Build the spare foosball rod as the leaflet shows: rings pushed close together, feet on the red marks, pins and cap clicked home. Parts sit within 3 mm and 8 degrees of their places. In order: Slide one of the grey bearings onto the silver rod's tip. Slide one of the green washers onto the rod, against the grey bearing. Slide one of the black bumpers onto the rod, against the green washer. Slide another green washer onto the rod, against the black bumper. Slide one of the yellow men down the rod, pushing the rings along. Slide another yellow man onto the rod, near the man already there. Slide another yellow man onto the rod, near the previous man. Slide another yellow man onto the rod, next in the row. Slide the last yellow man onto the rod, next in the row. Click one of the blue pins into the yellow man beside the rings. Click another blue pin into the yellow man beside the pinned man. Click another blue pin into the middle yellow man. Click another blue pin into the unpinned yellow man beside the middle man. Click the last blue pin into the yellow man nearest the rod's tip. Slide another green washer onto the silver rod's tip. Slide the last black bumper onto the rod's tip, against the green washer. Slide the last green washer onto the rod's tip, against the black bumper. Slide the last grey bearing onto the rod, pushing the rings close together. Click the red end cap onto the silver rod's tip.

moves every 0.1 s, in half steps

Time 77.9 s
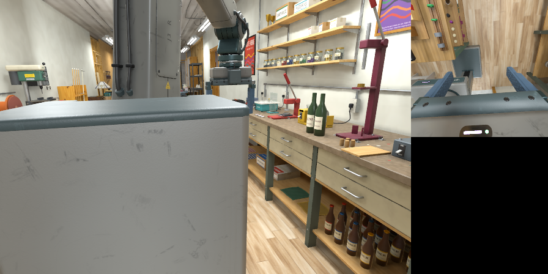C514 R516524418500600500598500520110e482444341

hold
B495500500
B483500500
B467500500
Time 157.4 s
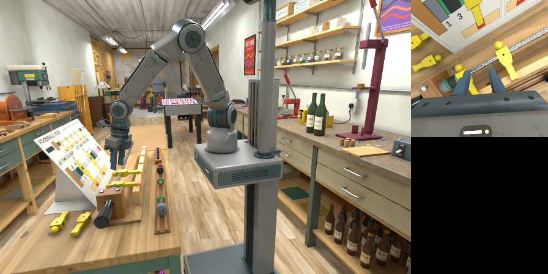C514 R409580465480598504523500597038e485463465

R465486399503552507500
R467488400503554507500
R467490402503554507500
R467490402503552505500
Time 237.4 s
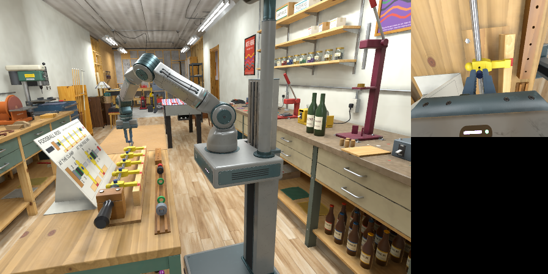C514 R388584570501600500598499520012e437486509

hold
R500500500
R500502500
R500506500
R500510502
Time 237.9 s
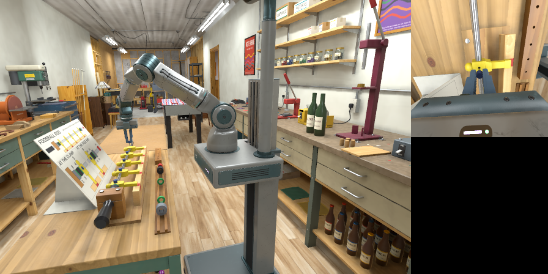C514 R388585570501600500598499520012e437486509

R500510502
R500510500
R500512498
R500512498
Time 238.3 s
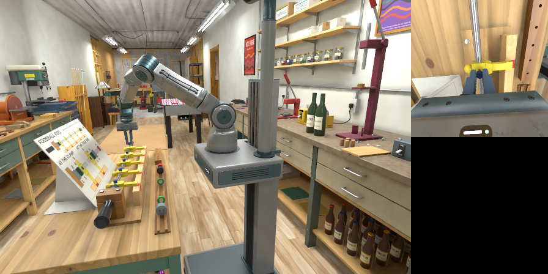C514 R388587570501600500598499520012e436487510

R500512500
R500514500
R500516500
R500514500
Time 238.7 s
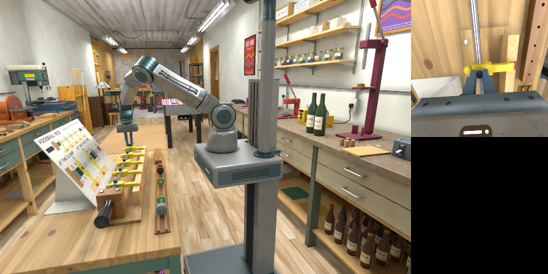C514 R388589570501600500598499520012e436488510

R500514500
R500518500
R500520500
R500522500
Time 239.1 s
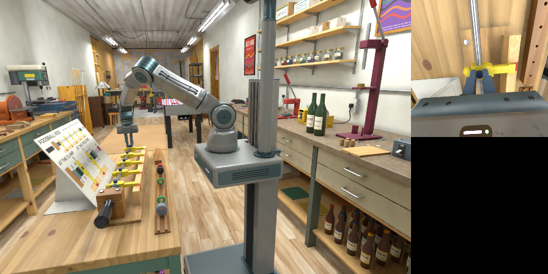C514 R388591570501600500598499520012e435489510

hold
R500512500
R498502502
hold
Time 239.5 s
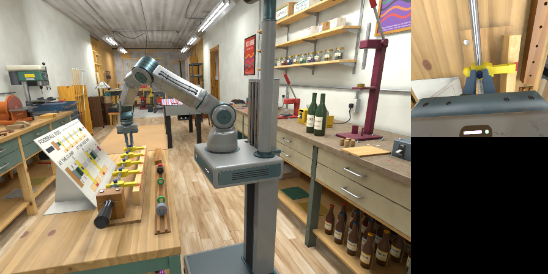C514 R388591570501600500598499520012e435489511

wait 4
R500500500500500500500
hold
hold
hold
R500500500500500500514
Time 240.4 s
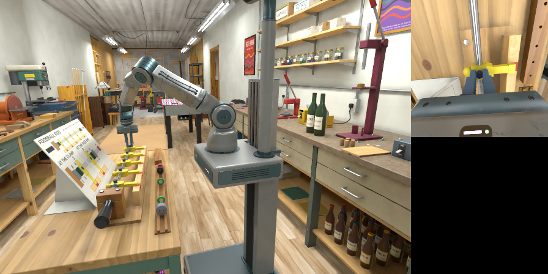C514 R388591570501600500598499520012e435489511

hold
hold
hold
R500492500
R501472496
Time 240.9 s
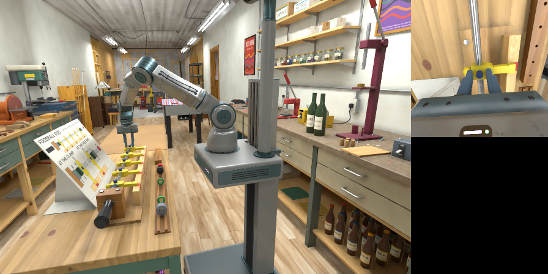C514 R388590570501600500598499520026e435489511

R507456483500500502520
R522456460
R535466438
R543480419
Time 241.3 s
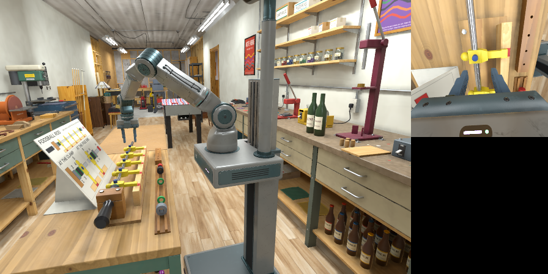C514 R392582562500600500598500520046e442480504

R549494408
R550502404e548464434
R550506404
R549508406
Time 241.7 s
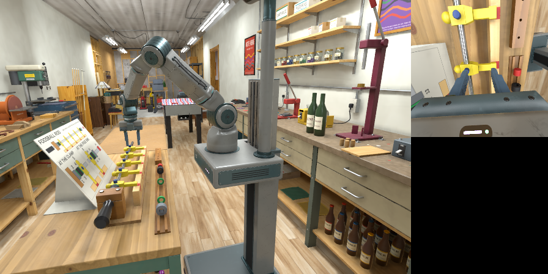C514 R403582541500600500598500520046e453471491

R549510406500500500500
R549510406
R549508406
R551508406
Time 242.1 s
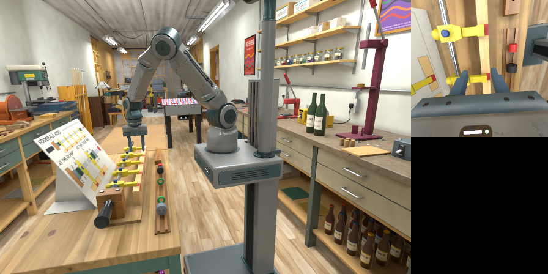C514 R414584521500600500598500520046e465465481

R551508406500500500500e556484454
R550508404
R550508404
R549508406
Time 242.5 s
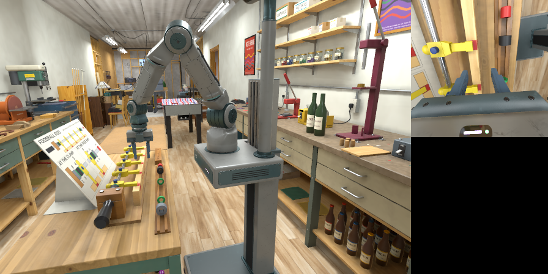C514 R426586500500600500598500520046e477461472

R549508406
R550510404
R549510406
R549508406
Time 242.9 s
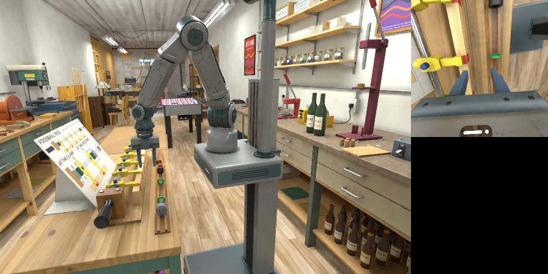C514 R437588479500600501598500520046e489460466

R551508406e558504465
R551510406e556508464
R549514408500500502500e550510465
R546524411e542516464
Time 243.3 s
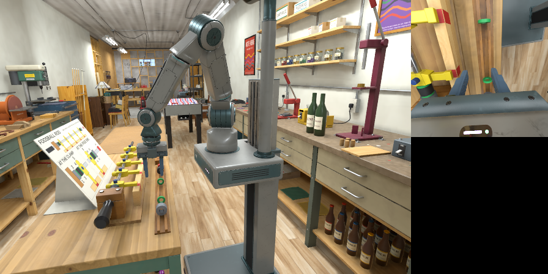C514 R448590459499600501598501520046e502462458

R540532424e528524463
R526538450e507526467
R513534474e493520476
R504518493498500500500e492510490
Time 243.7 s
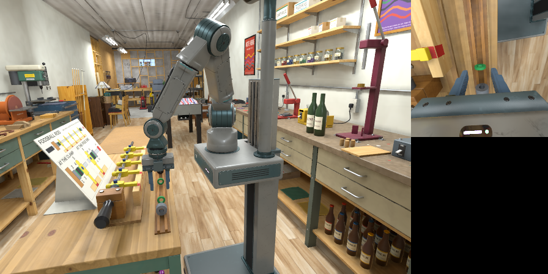C514 R454598447499600501598501520046e505467450

hold
hold
hold
R500516500
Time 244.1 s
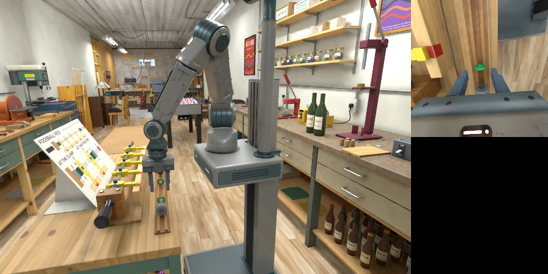C514 R454598447499600500598501520046e504467450

R502532498
R500538498500500498500
R502536500
R502534502
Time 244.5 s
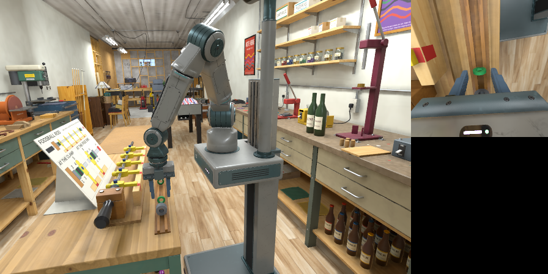C514 R454605447500600501598500520046e499471447

R500528500
R500516500
hold
hold
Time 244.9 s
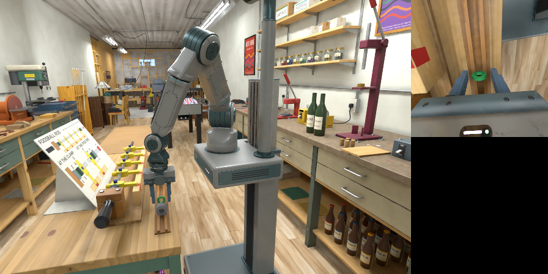C514 R454609447500600500598500520046e496473445

R500498500498500500460
R500500500498500500460
R500500500500500500468
hold
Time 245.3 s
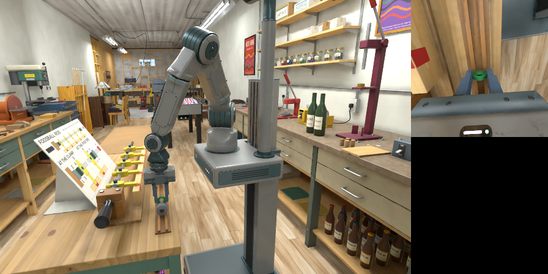C514 R455609447500600500598500520029e496473446

R500496500
R500480502
R499462506
R493456523
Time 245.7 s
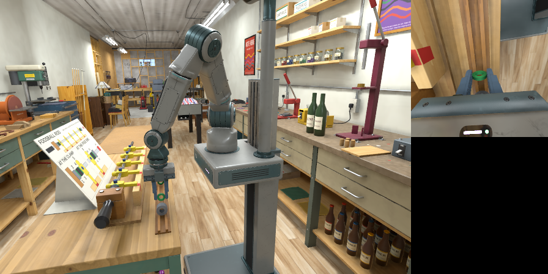C514 R454605447500600500598500520029e498470448

R487458546
R479464573
R477470593
R474478601e464476546
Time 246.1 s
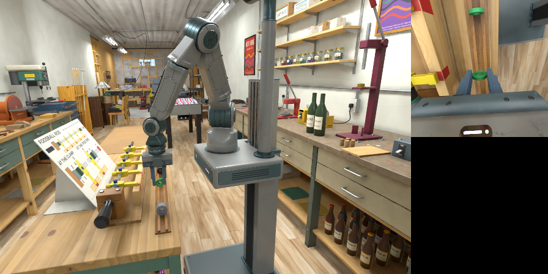C514 R451597462500600499598500520029e496463458

R473482603e463484542
R474486601
R476486601
R473484603
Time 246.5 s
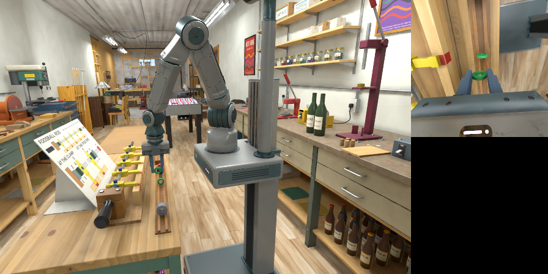C514 R445593484500600499598500520029e487459468

R473484603
R474486601
R473486603
R473486603
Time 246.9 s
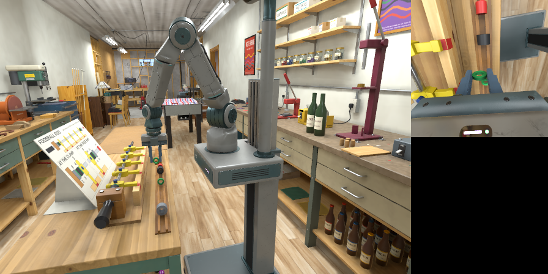C514 R439591503500600499598500520029e478458479

R474484601502500498500
R470484600e459512531
R466486599e455516532
R462486598e454516538
